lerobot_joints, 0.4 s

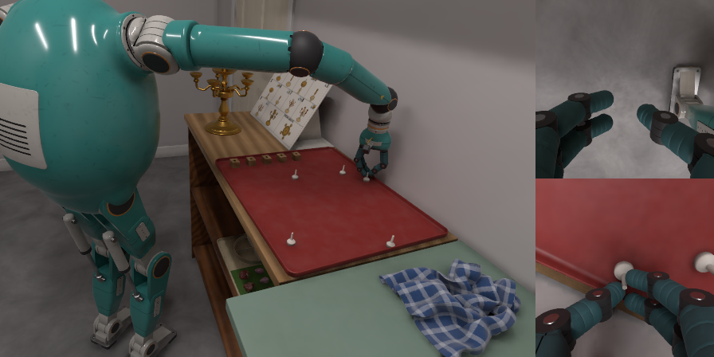R joints 47 93 -76 55 124 -55 -120, 361 -726 857, 18 -2 -98, 10 100 0, 0, tips 0 -8 146, 12 9 147, -12 7 147. L joints 24 44 -98 71 -158 27 -7, 131 330 428, 1 0 -100, 0 -100 0, 20, tips 0 19 146, 12 -18 147, -12 -18 147. Torso joints 487. Base. Camera -640 -818 1314, 81 35 -48, 43 -90 8
{"right_j1.pos": 47.3, "right_j2.pos": 93.4, "right_j3.pos": -75.5, "right_j4.pos": 55.4, "right_j5.pos": 124.2, "right_j6.pos": -55.4, "right_j7.pos": -119.6, "right_grip.pos": 0, "right_thumb_x.pos": 0.0, "right_thumb_y.pos": -8.4, "right_thumb_z.pos": 145.8, "right_index_x.pos": 11.5, "right_index_y.pos": 8.9, "right_index_z.pos": 147.1, "right_middle_x.pos": -11.5, "right_middle_y.pos": 6.7, "right_middle_z.pos": 147.3, "left_j1.pos": 23.9, "left_j2.pos": 43.8, "left_j3.pos": -97.6, "left_j4.pos": 70.7, "left_j5.pos": -157.7, "left_j6.pos": 27.2, "left_j7.pos": -7.4, "left_grip.pos": 16, "left_thumb_x.pos": 0.0, "left_thumb_y.pos": 19.3, "left_thumb_z.pos": 145.5, "left_index_x.pos": 11.5, "left_index_y.pos": -17.7, "left_index_z.pos": 146.8, "left_middle_x.pos": -11.5, "left_middle_y.pos": -17.7, "left_middle_z.pos": 146.8, "t1.pos": 486.9, "forward.pos": 0.0, "left.pos": 0.0, "turn_left.pos": 0.0}

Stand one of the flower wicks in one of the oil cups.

{"right_j1.pos": 48.1, "right_j2.pos": 94.8, "right_j3.pos": -75.0, "right_j4.pos": 56.5, "right_j5.pos": 123.5, "right_j6.pos": -56.6, "right_j7.pos": -119.0, "right_grip.pos": 0, "right_thumb_x.pos": 0.0, "right_thumb_y.pos": 0.1, "right_thumb_z.pos": 141.6, "right_index_x.pos": 11.5, "right_index_y.pos": 1.0, "right_index_z.pos": 144.1, "right_middle_x.pos": -11.5, "right_middle_y.pos": -1.2, "right_middle_z.pos": 143.7, "left_j1.pos": 23.9, "left_j2.pos": 43.8, "left_j3.pos": -97.6, "left_j4.pos": 70.7, "left_j5.pos": -157.7, "left_j6.pos": 27.2, "left_j7.pos": -7.4, "left_grip.pos": 16, "left_thumb_x.pos": 0.0, "left_thumb_y.pos": 19.3, "left_thumb_z.pos": 145.2, "left_index_x.pos": 11.5, "left_index_y.pos": -17.9, "left_index_z.pos": 146.8, "left_middle_x.pos": -11.5, "left_middle_y.pos": -17.9, "left_middle_z.pos": 146.8, "t1.pos": 486.9, "forward.pos": 0.1, "left.pos": -0.1, "turn_left.pos": 0.0}
